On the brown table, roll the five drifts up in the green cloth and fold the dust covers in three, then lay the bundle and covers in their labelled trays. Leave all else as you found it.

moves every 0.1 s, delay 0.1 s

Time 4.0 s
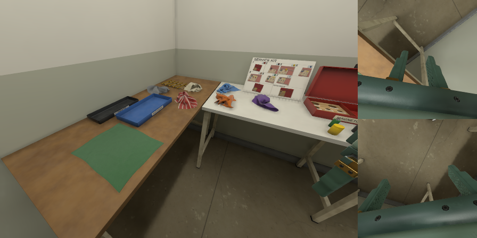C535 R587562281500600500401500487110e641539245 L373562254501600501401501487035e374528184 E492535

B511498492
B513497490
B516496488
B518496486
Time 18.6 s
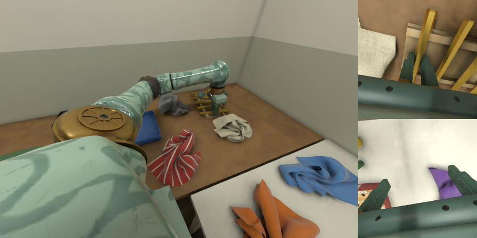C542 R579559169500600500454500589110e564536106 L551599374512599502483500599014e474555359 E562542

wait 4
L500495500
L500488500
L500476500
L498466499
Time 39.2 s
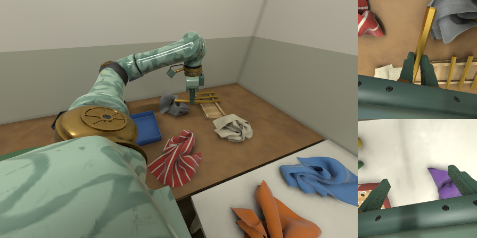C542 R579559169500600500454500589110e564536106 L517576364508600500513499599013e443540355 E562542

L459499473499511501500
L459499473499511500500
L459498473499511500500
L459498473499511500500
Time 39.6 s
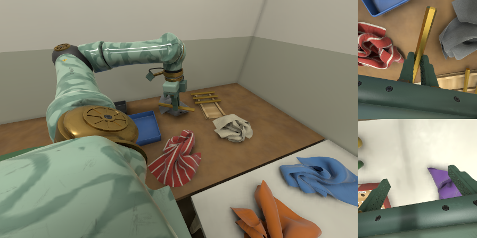C542 R579559169500600500454500589110e564536106 L499576353507600499530499595013e423526343 E562542

L460499474499511500500
L464499476499510500500
L470499480499509501500e476500467
L480499486500506501500
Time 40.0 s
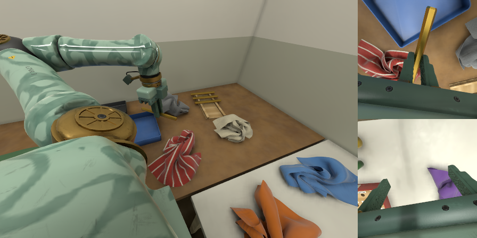C542 R579559169500600500454500589110e564536106 L482576342507600497545499589013e408520326 E562542

L488499492500504500500
L494499496
hold
hold
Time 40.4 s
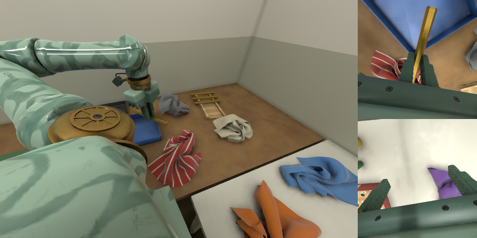C542 R579559169500600500454500589110e564536106 L476576338507600497551500586013e403521318 E562542

hold
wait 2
B499500505
B496499515
B493497526
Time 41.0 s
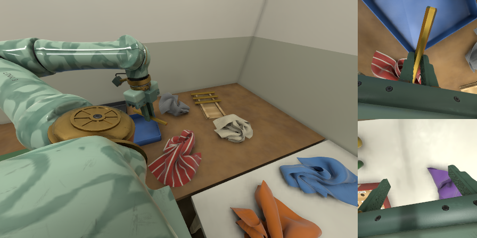C542 R579559169500600500454500589110e564536106 L476576338506600496551500586013e403520318 E562542

B491496535
B489496544
B487495553
B485494561
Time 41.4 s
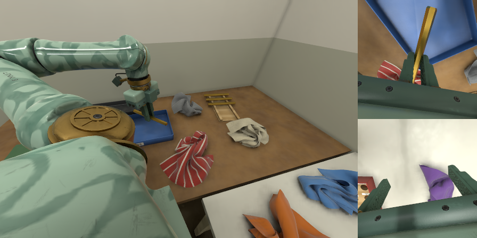C542 R579559169500600501454500589110e564536106 L476576338506600497551500586013e403520318 E562542

B483493566
B482492571
B481492575
B481492577
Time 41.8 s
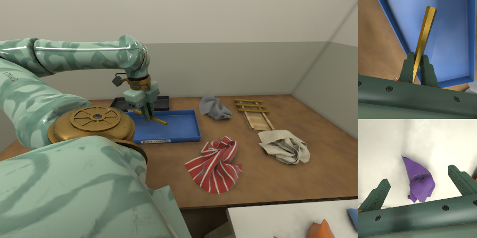C542 R579559169500600500454500589110e564536106 L476576338506600496551500586013e403520318 E562542

B480492577
B481492577
B482492574
B482493571
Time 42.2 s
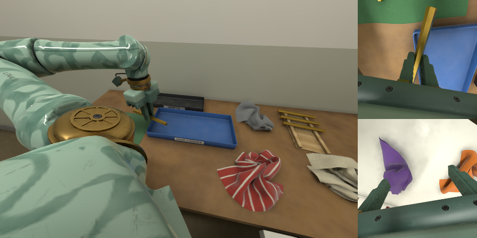C542 R579559169500600500454500589110e564536106 L476576338507600496551500586013e403521318 E562542

B483494565
B485494559
B487495552
B489496543
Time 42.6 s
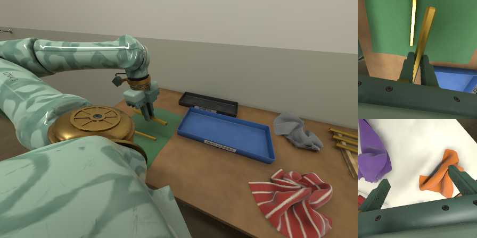C542 R579559169500600500454500589110e564536106 L476576338507600496551500586013e403521318 E562542

B491496534
B494497524
B497499514
hold
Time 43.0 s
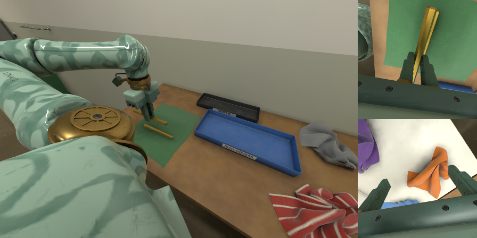C542 R579559169500600500454500589110e564536106 L476576338507600497551500586013e403521318 E562542

hold
hold
hold
hold
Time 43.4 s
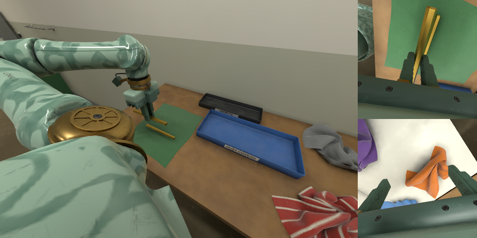C542 R579559169500600500454500589110e564536106 L476576338506600497551500586013e403520318 E562542

L500503501
L502509502
L504518505500501500500
L504525507
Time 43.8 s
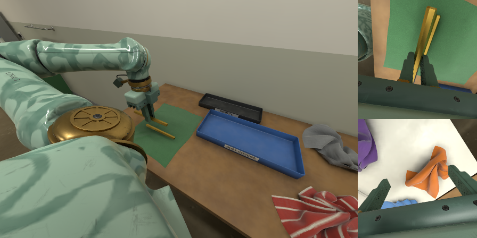C542 R579559169500600500454500589110e564536106 L476578338506600496551500586013e403521319 E562542

L505530507500501500500
L504531506e506515513
L502526503
L501519501
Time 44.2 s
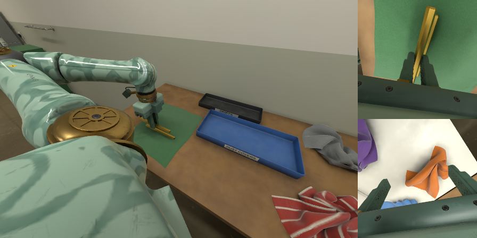C542 R579559169500600501454500589110e564536106 L479591341506600496552500585013e406526325 E562542

L500512499
L500506500
L499503500
hold
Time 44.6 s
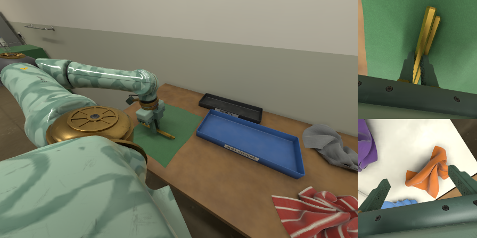C542 R579559169500600500454500589110e564536106 L479597342506600496552500585013e406528326 E562542

L500500499
hold
hold
L499499500
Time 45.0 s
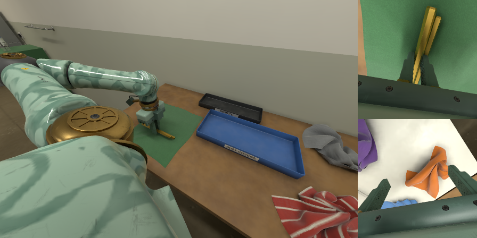C542 R579559169500600500454500589110e564536106 L479598342506600496552500585013e406528326 E562542

L499499500500500500510
L500499500500500500509
hold
hold
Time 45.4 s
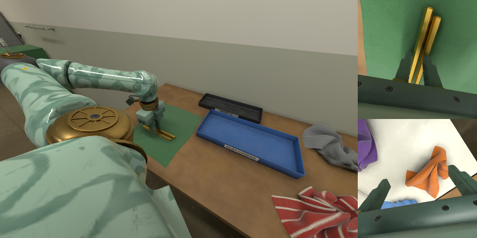C542 R579559169500600500454500589110e564536106 L479598342506600496552500585022e406528326 E562542

L499500500500500500504
hold
L500498500
L500494500
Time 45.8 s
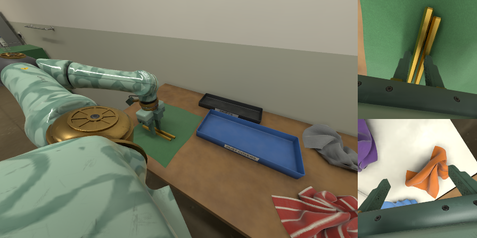C542 R579559169500600500454500589110e564536106 L479598342506600496552500585026e406528326 E562542

L500488499
L500477499
L501468501500500500503e500493497
L508464503500498500500e505493505
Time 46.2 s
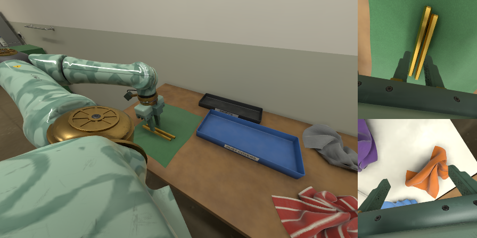C542 R579559169500600500454500589110e564536106 L479590342506600496552500585027e406526325 E562542

L516465506500495500500e512491514
L525476510500489500500e520493524
L533487513500484500500e528499532
L537493514500483500500e532505535
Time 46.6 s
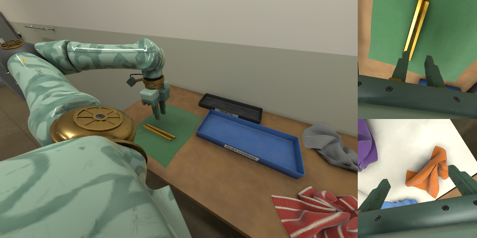C542 R579560169500600500454500589110e564536106 L487578345506600497541500591029e411523331 E562542

L539495515500483499503e535510534
L540496515501482499500e537517533
L540496515501482499500e540525531
L541496515501482499500
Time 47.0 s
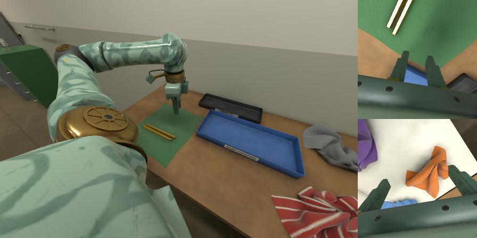C542 R579560169500600500454500589110e564536106 L505575351507600499515500599032e426527346 E562542

L540496515501483499500
L535497513500485499500
L529497511500487499500
L521497508501490500500
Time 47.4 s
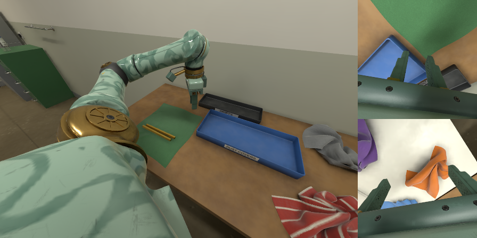C542 R579559169500600500454500589110e564536106 L521574357508600500490501600032e446542356 E562542

L513498504501494500500
L505498502
L501499501
hold
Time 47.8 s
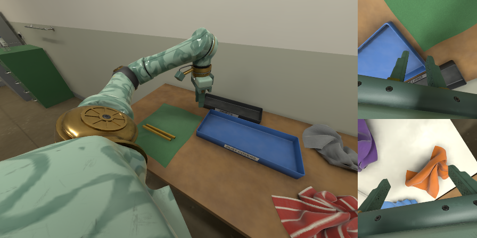C542 R579559169500600500454500589110e564536106 L526573359508600501483500599032e454546358 E562542

hold
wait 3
L498500500
hold
hold
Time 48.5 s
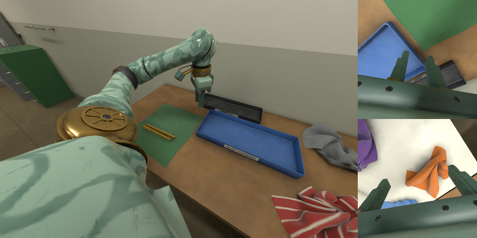C542 R579559169500600500454500589110e564536106 L526573359508600501483500599032e454546358 E562542

hold
B501500498
B502501491
B505502480
B508502469
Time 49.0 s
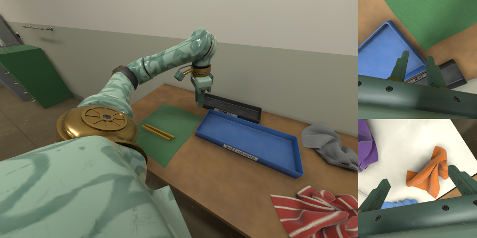C542 R579559169500600500454500589110e564536106 L526573359508600501483500599032e454546358 E562542

B510502460
B512503452
B514504444
B516505437
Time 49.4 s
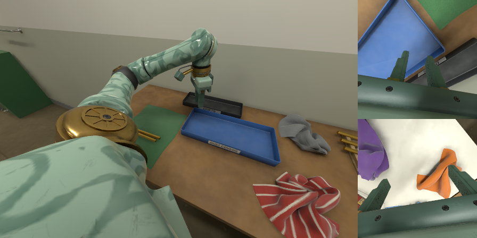C542 R579559169500600500454500589110e564536106 L526573359508600501483500599032e454546358 E562542

B518505431
B519504427
B520504424
L500499499 B520505423
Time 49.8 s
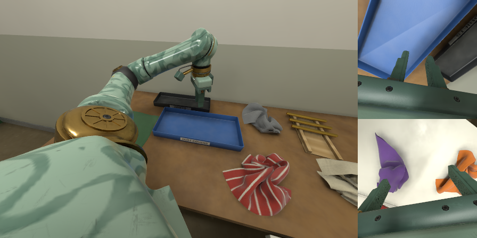C542 R579559169500600500454500589110e564536106 L526573359508600501483500599032e454546358 E562542

B520505422
B519505423
B519505426
B518504431
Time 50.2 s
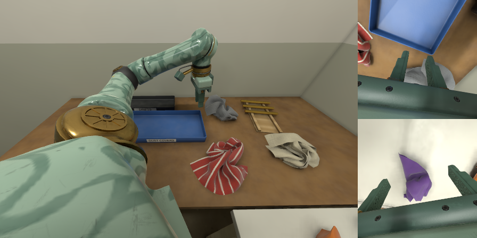C542 R579559169500600500454500589110e564536106 L526573359508600501483500599032e454546358 E562542

B517504436
B515504443
B512503451
B510503459
